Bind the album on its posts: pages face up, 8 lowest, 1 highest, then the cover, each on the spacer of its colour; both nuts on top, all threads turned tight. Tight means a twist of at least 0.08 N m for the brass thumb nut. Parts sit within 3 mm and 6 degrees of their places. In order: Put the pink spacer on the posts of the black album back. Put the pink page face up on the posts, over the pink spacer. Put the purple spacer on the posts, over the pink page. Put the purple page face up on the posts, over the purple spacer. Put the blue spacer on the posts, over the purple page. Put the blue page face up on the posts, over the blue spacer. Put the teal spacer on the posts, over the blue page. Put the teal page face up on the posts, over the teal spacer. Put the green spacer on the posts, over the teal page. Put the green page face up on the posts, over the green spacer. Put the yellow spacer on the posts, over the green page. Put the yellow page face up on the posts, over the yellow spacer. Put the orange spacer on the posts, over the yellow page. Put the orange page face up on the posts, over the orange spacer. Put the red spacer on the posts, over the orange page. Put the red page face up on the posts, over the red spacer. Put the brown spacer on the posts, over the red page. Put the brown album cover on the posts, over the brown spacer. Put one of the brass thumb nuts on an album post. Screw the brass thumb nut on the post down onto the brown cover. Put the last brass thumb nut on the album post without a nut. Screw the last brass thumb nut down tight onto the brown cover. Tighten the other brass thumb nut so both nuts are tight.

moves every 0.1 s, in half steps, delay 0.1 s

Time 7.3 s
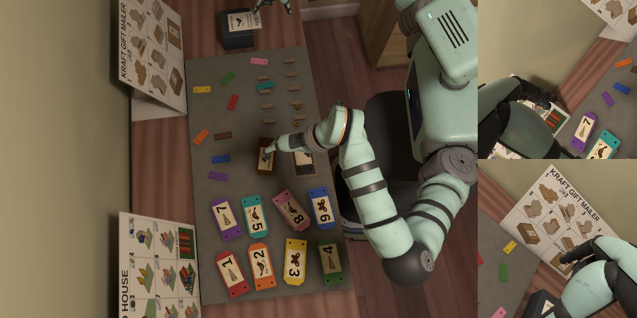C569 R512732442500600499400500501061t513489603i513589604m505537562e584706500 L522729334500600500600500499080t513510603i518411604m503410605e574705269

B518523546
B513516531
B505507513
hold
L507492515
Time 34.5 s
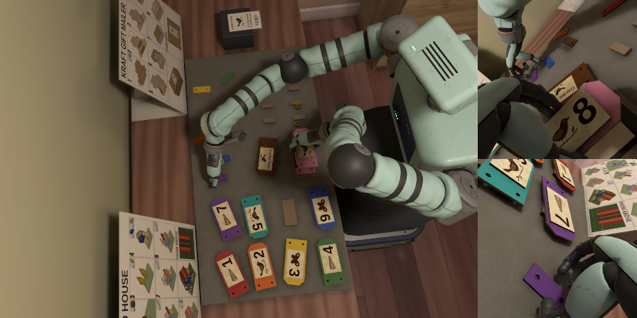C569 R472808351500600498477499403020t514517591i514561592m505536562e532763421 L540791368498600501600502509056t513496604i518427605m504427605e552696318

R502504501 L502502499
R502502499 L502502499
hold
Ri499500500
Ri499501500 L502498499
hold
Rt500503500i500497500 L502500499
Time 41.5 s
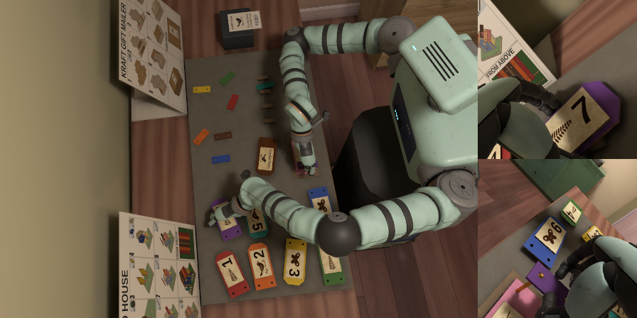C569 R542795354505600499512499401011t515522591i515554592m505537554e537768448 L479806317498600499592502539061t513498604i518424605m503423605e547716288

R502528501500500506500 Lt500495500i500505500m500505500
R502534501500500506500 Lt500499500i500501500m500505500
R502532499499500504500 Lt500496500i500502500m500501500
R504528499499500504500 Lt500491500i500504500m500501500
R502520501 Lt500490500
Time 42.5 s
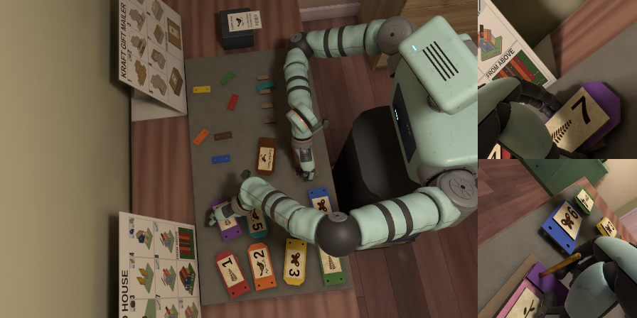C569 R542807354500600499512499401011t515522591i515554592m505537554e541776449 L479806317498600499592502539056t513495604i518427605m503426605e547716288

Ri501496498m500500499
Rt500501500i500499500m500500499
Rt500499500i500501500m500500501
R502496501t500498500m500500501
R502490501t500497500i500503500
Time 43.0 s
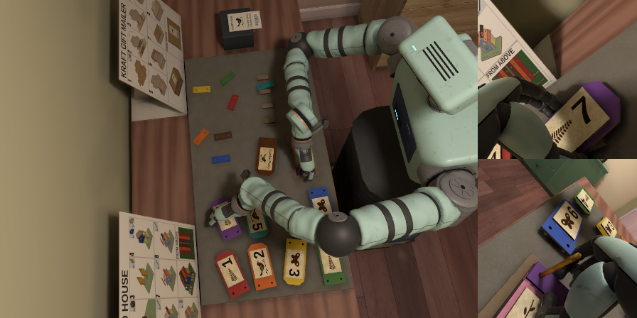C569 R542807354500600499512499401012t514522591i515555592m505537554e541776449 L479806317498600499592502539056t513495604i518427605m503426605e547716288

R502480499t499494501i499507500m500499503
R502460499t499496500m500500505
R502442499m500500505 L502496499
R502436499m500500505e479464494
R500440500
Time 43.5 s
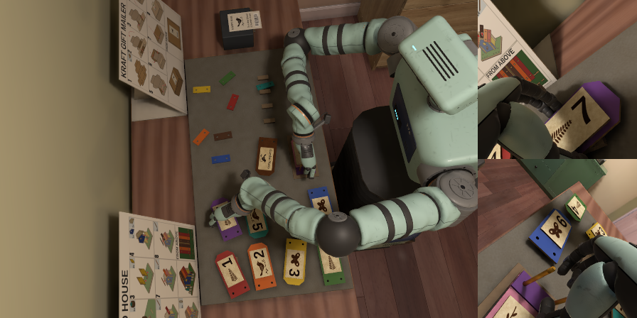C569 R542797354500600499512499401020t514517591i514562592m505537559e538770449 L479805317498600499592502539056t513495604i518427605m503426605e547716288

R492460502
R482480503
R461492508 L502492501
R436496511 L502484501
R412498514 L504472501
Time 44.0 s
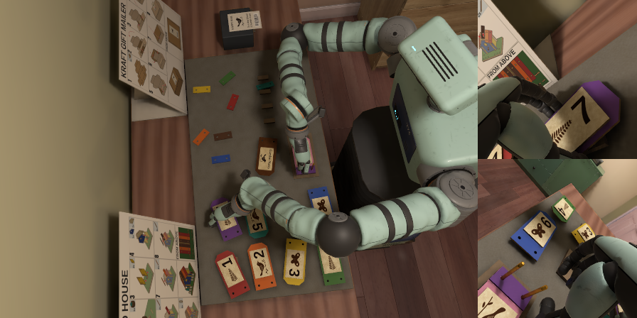C569 R535790355500600499512499401020t514517591i514562592m505537562e536764449 L479805317498600499592502539056t513495604i518427605m503426605e547716287

R395498518500498500500 L507464502
R385500521e495498485 L514462510500502500500
R381504522e494500473 L527466521500504500500
R381516520 L544464535500506500500
R381528520 L560464546499508498500
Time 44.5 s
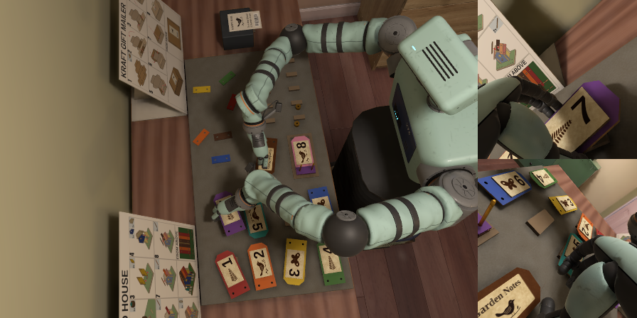C569 R504791361501600499513498401020t514517591i514562592m505537562e534763446 L483796320497600499593503537056t513495604i518427605m503426605e549709287

R389538520 L575466561499510498500
R403542517501498504500 L584470570500510500500
R427540514 L589478573499512498500
R449532510 L592484576499512498500
R470518505 L592492576499512498500
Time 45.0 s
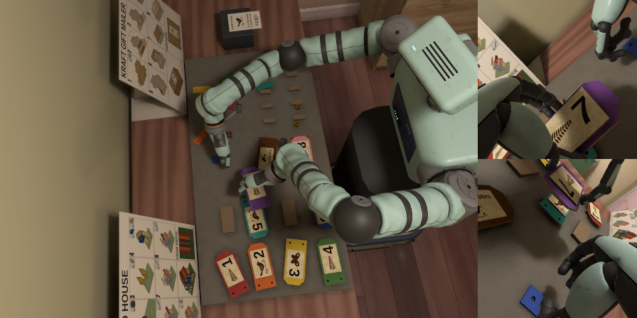C569 R478802365502600498514498401020t514517591i514562592m505537562e532761431 L504789338497600499596503528056t513495604i518427605m503426605e553699292

R489508504 L592496576499512498500
R499502502 L592498576499512498500
L590498575501512498500
L584498568502512499500
L575498559500510500500
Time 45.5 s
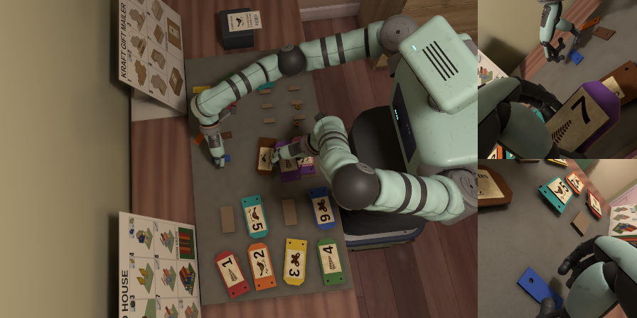C569 R475805366500600499514499401020t514517591i514562592m505537562e531760426 L529788358498600499599503517056t513495604i518427605m503426605e553694307

L558498545499508498500
L544498533501506498500
L527498519502504499500
L511498507
L505496503
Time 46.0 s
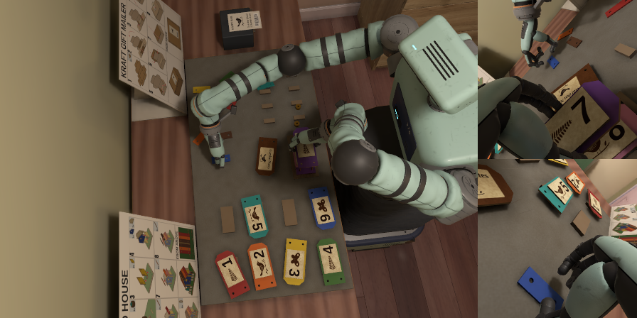C569 R475805366500600499514499401020t514517591i514562592m505537562e531760426 L540788368498600499599502511056t513495604i518427605m503426605e554693319

hold
hold
hold
R504502499 L502504499498500499500
R502508499 L500510500496498499500
R502512499 L500510500t501491500i499506500
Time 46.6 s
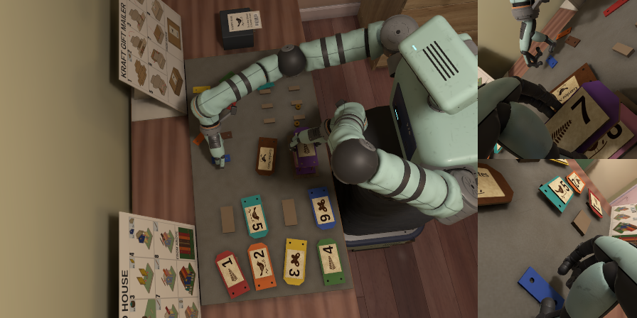C569 R475805366500600499514499401020t514517591i514562592m505537562e531760426 L541789368498600498599502511056t513495604i518427605m503426605e554693320

R504514499 L502506499
R504512501 L503502497
R504508501 L503502497
R504504499 L502502499
R504502499 L502502499
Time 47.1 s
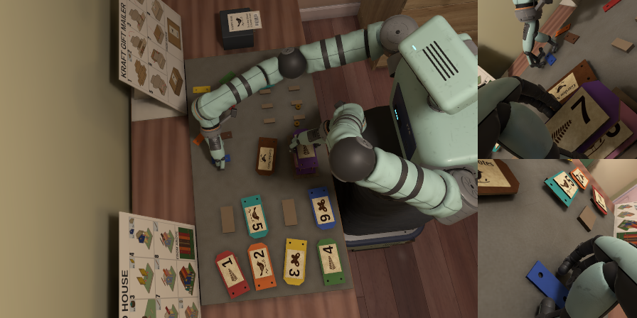C569 R475809366500600499514499401020t514517591i514562592m505537562e532762424 L541791368498600498599502512056t513495604i517427605m503426605e553695322

L502502499
hold
hold
hold
Rt501505500i501495500 L501496498507502502500
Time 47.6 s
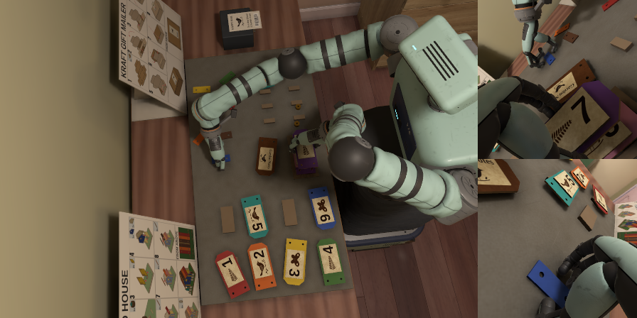C569 R474810366500600499514499401020t514517591i514562592m505537562e532762424 L540792368498600498599502512056t513495604i517427605m503426605e553696322

L501494496513502502500
Ri501495500 L503496495511502501500
Ri500495500
Rt500502500i500495500 L504496501
Ri500495500 L505496503
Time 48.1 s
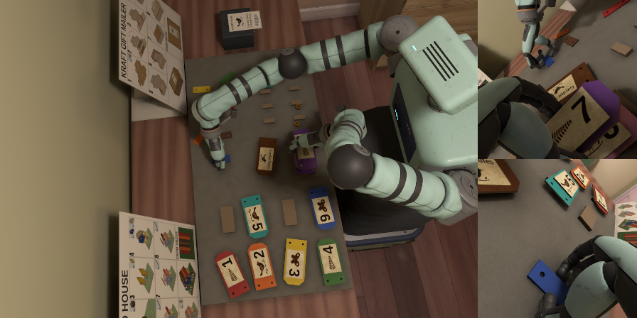C569 R475810365500600499514499401012t514522591i515556592m505537562e532762424 L540792368497600504599502510056t513495604i517427605m503426605e552696318

Rt500499500i500499500
Rt500501499i500498499 L500498500
Rt500503498i501497498m500500497
L500498500
Rt500504499i501495499 L502496499
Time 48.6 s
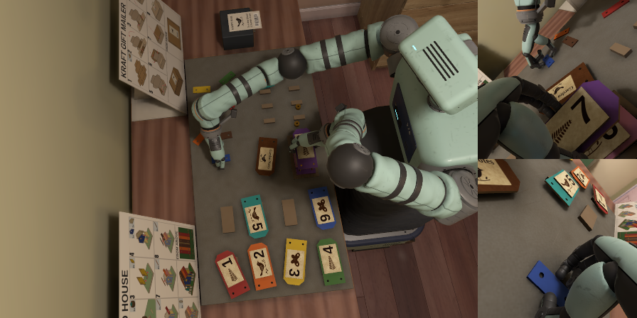C569 R474810366500600499514499401011t514522591i515554592m505537560e532762424 L540792368497600504599502510056t513495604i517427605m503426605e552696319

Rm500500497 Lt499491500
hold
Rm500500497
hold
hold
L502502499494498500500
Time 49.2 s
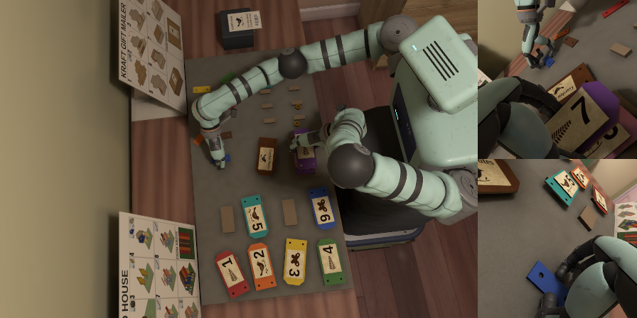C569 R474810366500600499514499401011t514522591i515554592m505537556e532762424 L540792368497600504599502510056t512495604i517427605m503426605e552696319

L502508501487498500500
L502514501489500499500
L502518499
L502524499500500500500
L502530499
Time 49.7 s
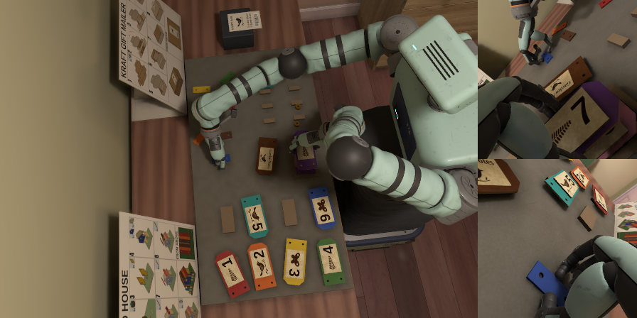C569 R475810366500600499514499401011t514522591i515554592m505537556e532762424 L541795368498600498599502511056t512495604i517427605m503426605e551698323

L502530499
L502524499
L502518499
L502512499
L502504499
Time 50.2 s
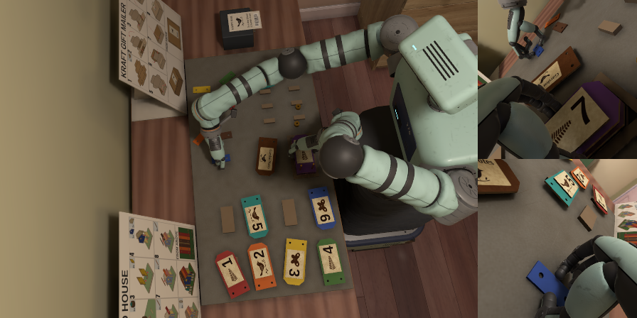C569 R475810366500600499514499401011t514522591i515554592m505537556e532762424 L541803368498600498599502511056t512495604i517427605m503426605e549704327

L502500499
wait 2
Lt501493500i501504500
R502496501 Lt500498500i500501500m500501500
Lt500501500i500499500m500499500
Rt501504498i501495497m500501499 Lt500501500i499499500m500498500
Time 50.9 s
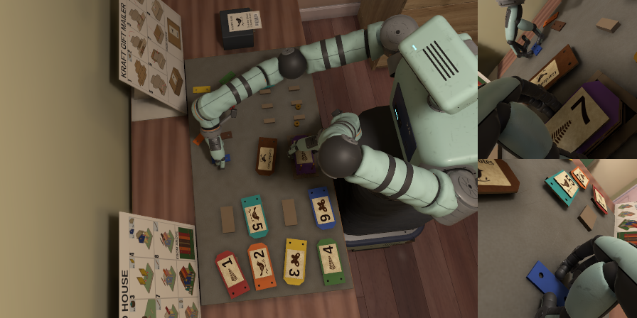C569 R474810366500600499514499401011t514522591i515554592m505537556e532762424 L541804368498600498599502511057t512496604i518427605m503426605e549705327

L502490499t500502500i500498500m500498500
L502480499t500502500i500497500m500497500
R504496499 L502460499t500505500i500494500m500494500
L501440498m500496500
Rm500500499 L503434497500498500500i500497500
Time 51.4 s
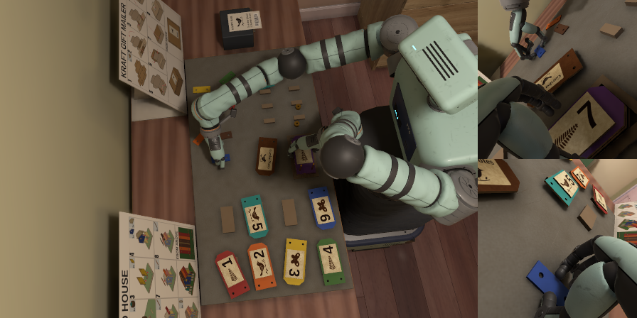C569 R474810366500600499514499401011t515522591i515554592m505538555e532762424 L540800368498600498599502511064t512499604i517422605m503422605e550701325

L505438494500494500500m500499500
L505458490500482500500
L506478486500470500500
L506490479500456500500t501500500
L508496472500446500500
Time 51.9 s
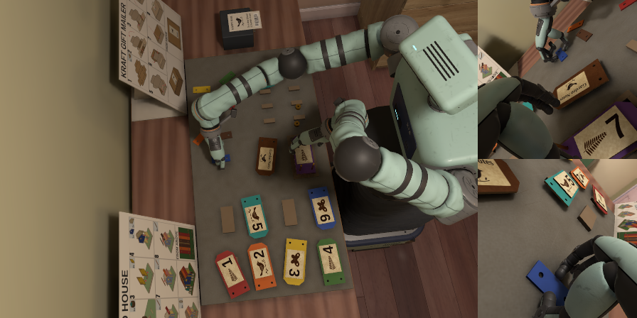C569 R474810366500600499514499401011t515522591i515554592m505538554e532762424 L541787366498600498597502524070t512502604i517419605m503419605e555692321

L510498470500436500500
L511498467500430500500
L512498465500428500500
L512498463498428501500
R504492499 L512498463498428501500
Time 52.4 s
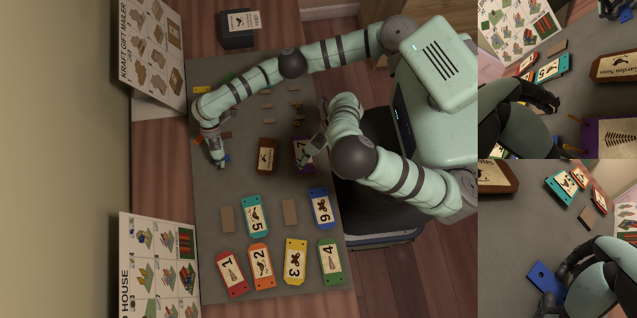C569 R474810366500600499514499401011t515522591i515554592m505538554e532762424 L543787358500600498565502576070t513502604i517419605m503419605e553695322

R504484499 L512498465500428500500
R506470500 L510498465500430500500
R508460500 L510500464500430500500
R520458496 L512504465500428500500
R536460493 L512506465500428500500
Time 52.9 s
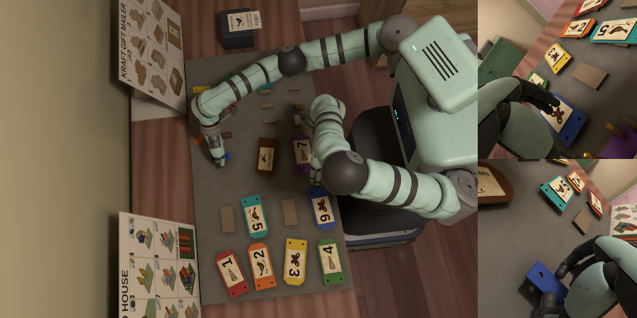C569 R475804366500600499514499401011t515522591i515554592m505538554e531761426 L546787348501600498502502600070t513502604i517419605m503419605e549701315

R556460491 L512510465498428501500
R578460489499502498500 L512516465500430500500
R600464484 L512518463500430500500
R612468482 L512518463500428500500
R617478481499500498500 L512520463500428500500
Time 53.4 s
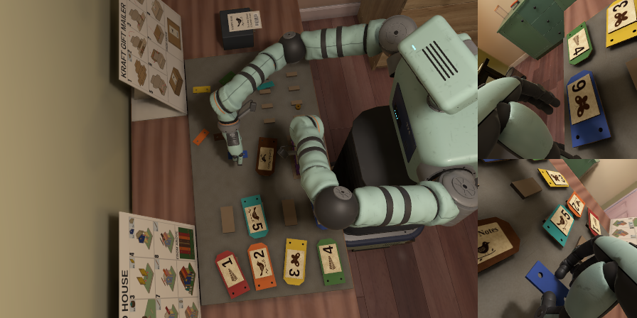C569 R492794363499600499513499401011t515522591i515554592m505538554e533763440 L549791339502600499438502578070t513502604i517419605m503419605e546711298

R619486480499502498500 L512520463498428501500
R619492480 L512520465498428501500
R617498481 L512520465500430500500
R609498481499500498500 L511518467500436500500
R597498483 L510514472500442500500
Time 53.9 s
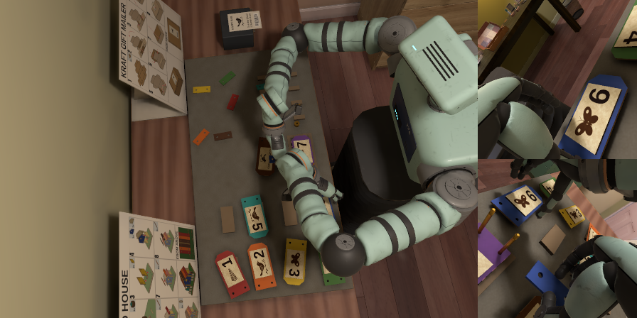C569 R523791358499600499512499401011t515522591i515554592m505538554e536765449 L551797329502600500402502520070t513502604i517419605m503419605e550722276

R576498487499502498500 L508510479500454500500
R554496492 L506508486500468500500
R532498496 L504504493500482500500
R515498500 L501500498500492500500
R506498500499498498500
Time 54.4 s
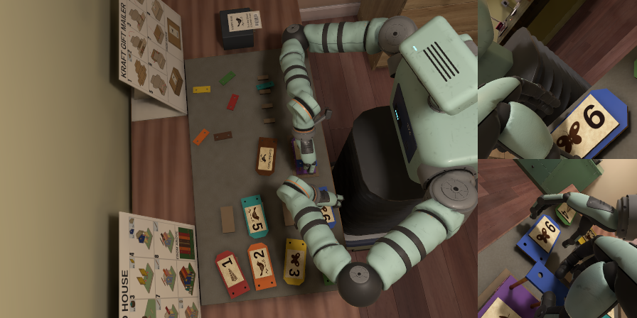C569 R541791354499600499510499401011t515522591i515554592m505538554e536766449 L553800323502600501402502482070t513502604i517419605m503419605e558727263

hold
hold
R502500499505498494500 L502502501
R502502499508498491500 L502508501
R500504500 L502514501
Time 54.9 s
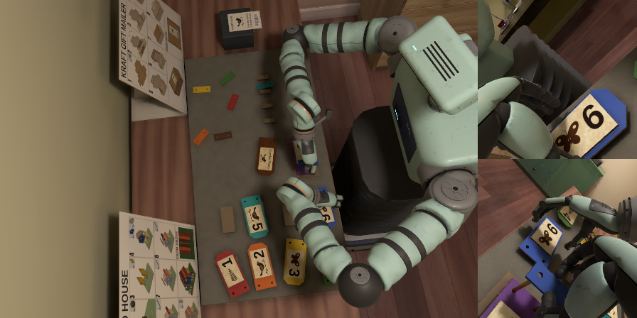C569 R542792354502600500512499401011t515522591i515554592m505538554e536765448 L553801323502600501402502481070t513502604i517419605m503419605e558727263

R500504500 L502514501
R502504501 L502512501
R502502501 L502510501
R502502501 L502506499
R502504501
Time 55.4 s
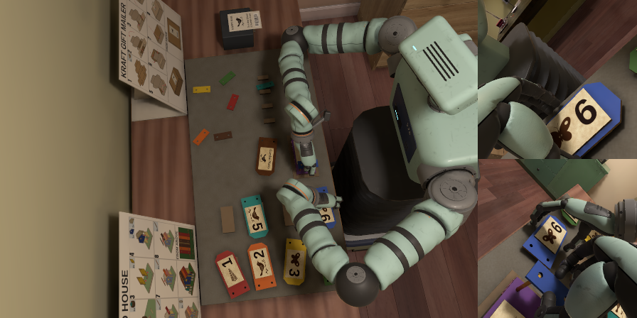C569 R542793354504600502512501401011t515522591i515554592m505538554e536766447 L553805323502600501402502481070t513502604i517419605m503419605e557730264

hold
L502498501
hold
hold
R502498499500498500500 Lt500496500i500503500m500502500
R500502500 Lt500494500i500505500m500505500
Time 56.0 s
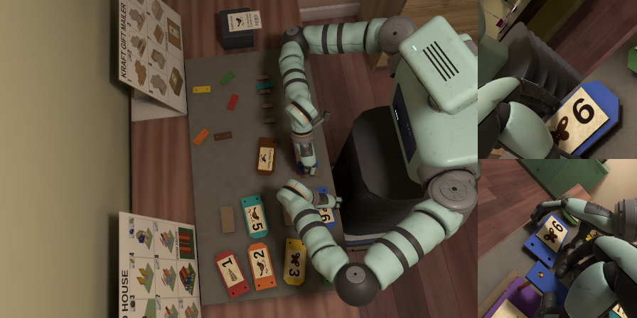C569 R542794354504600502512501401011t515522591i515554592m505538554e536766447 L553806323502600501402502481070t513502604i517419605m503419605e557730264

R501508502 Lt500494500i500505500
R502516501499500502500 Lt500494500i500505500m500505500
R504524501499500504500 Lt500494500i500505500m500505500
R504530501500500506500 Lt500499500i501500500m500505500
R502528501 Lt500497500i500501500m500500499
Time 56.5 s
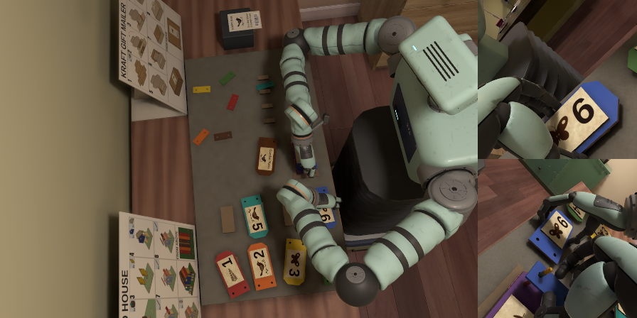C569 R542799354502600502513501401011t515522591i515554592m505538554e537769447 L553806323502600501402502481057t513495604i517426605m503426606e557730264

R502524501499500504500 Lt500492500i500504500m500501499
R502518499 Lt500490500i500505500
R502510499 Li500506500m500503500
R502504501 Lm500504500
R502502501
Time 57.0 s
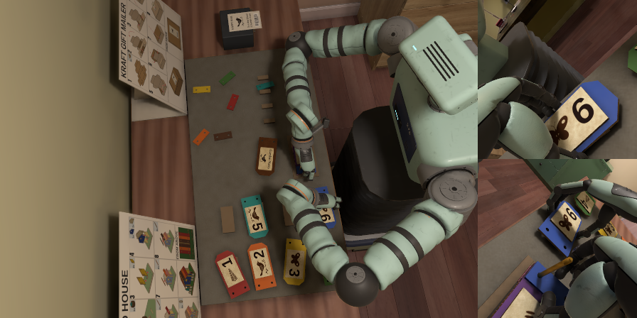C569 R542805354500600501513501401011t515522591i515554592m505538554e540773448 L553806323502600501402502481056t513494604i518426605m503425605e557730264

hold
hold
hold
Rt500502499i500497499
Rt499500500i500499500
R502496499t500499500i500501500 L502492501
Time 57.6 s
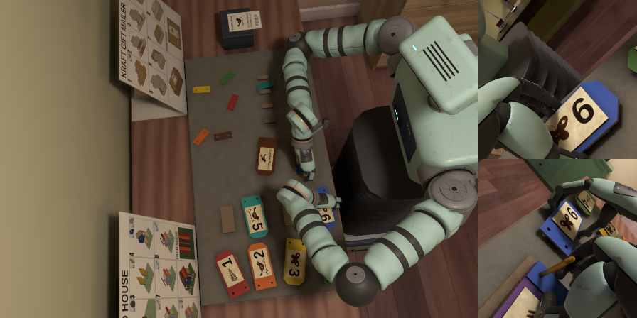C569 R542805354500600501513501401011t515522591i515554592m505538554e540774448 L553806323502600501402502481056t513494604i518426605m503426605e557730264

R502492499t500498500i500502500 L502484501
R502478501t500497500i500503500 L502470501
R502460501t499495500i499506500m500499502 L501460502500504500500
R502440501t498491500i498511500m500499504 L500458506500512500500
R502428501t498487503i498515502m500500505e479458494 L499460511500520500500
